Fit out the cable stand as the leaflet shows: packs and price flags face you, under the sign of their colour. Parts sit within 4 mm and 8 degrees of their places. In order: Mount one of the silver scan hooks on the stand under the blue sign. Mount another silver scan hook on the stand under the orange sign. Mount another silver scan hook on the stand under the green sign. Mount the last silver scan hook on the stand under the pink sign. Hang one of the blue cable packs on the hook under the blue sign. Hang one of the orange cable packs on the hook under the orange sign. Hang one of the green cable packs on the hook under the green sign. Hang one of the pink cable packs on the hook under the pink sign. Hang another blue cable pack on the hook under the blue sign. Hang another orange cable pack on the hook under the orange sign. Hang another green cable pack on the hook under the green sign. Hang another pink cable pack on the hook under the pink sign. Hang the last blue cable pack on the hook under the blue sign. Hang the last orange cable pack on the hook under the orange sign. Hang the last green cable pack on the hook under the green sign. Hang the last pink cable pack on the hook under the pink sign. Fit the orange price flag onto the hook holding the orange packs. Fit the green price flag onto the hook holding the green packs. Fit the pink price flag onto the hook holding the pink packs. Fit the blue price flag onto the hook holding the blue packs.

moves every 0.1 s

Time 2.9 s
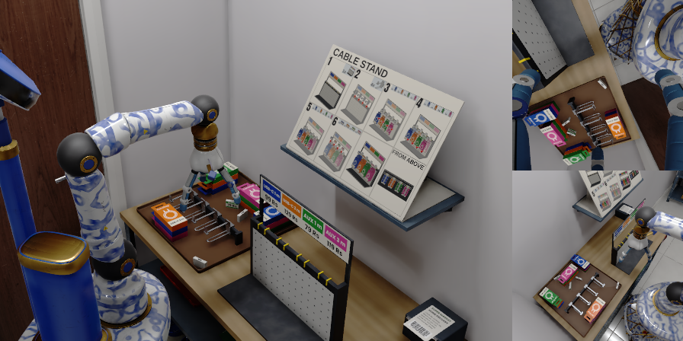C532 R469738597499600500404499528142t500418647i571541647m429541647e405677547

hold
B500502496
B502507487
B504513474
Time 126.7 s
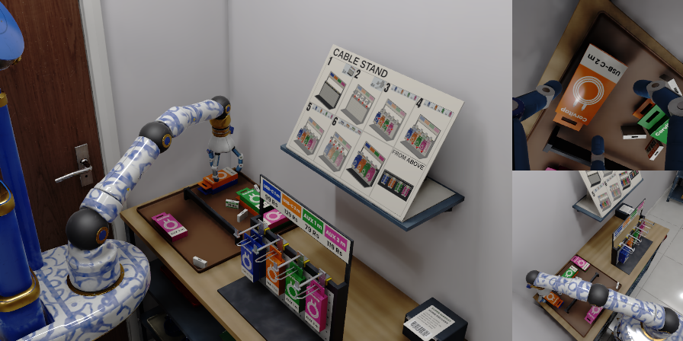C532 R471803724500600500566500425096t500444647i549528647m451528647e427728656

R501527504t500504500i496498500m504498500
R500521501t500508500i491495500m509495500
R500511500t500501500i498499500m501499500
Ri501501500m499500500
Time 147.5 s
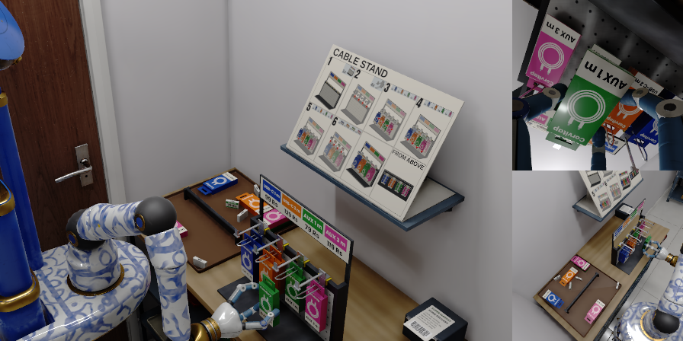C532 R506791550580500560440500580064t500452647i531519645m470520645e444716542

hold
R504500503
R507500506
R508500507
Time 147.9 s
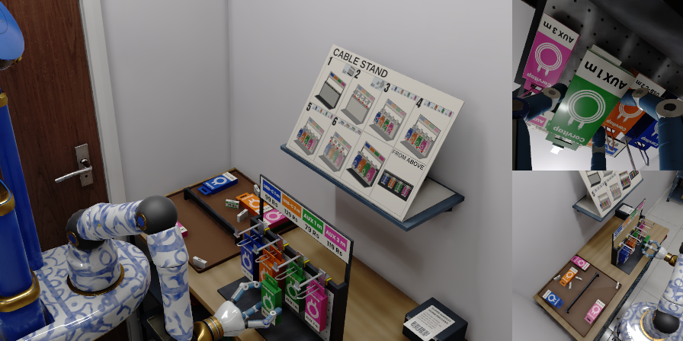C532 R508791552580500560440500580064t500452647i531519645m470520645e444716543

R508500506
R508500506
R508500506
R511500508500501500500
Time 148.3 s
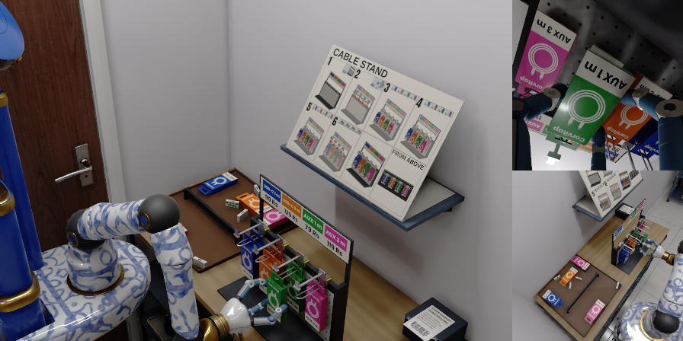C532 R511791554580500560440500580064t500452647i531519645m470520645e445716545

R513501510
R515501512
R514500511
R510500507
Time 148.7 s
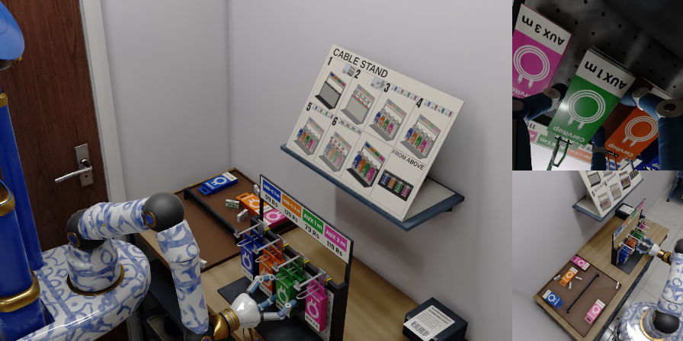C532 R517792559581500559441500581064t500452647i531519645m470520645e448716547

R505501504
R502501502
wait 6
R499500500
hold
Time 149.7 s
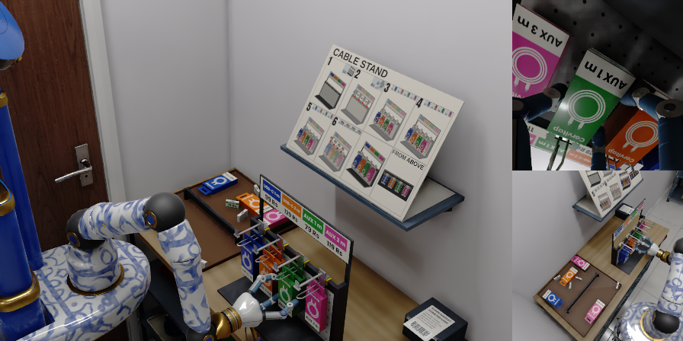C532 R518792560581500559441500581064t500452647i531519645m470520645e448717548

hold
hold
R500499500500499500500t500509499i500496500m500496500
Rt500499500i499500500m501500500
R500500500i501500500m499500500
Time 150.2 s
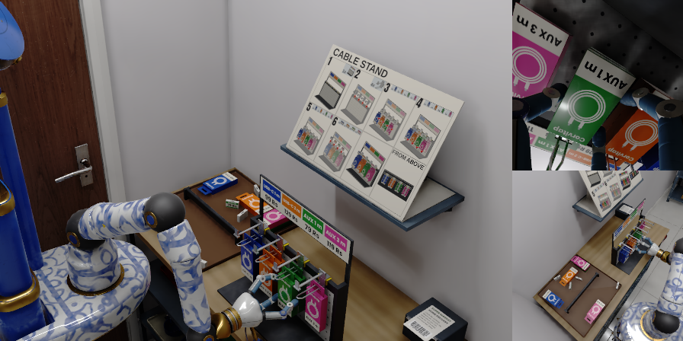C532 R518792560580500560440500580066t500450647i530520646m470521645e448717548

Rt500499500i502500500m498500500
Rt500499500i503501500m497500500
Rt500498500i504501500m496501500
Rt500494500i512505501m488505501
Rm487505501
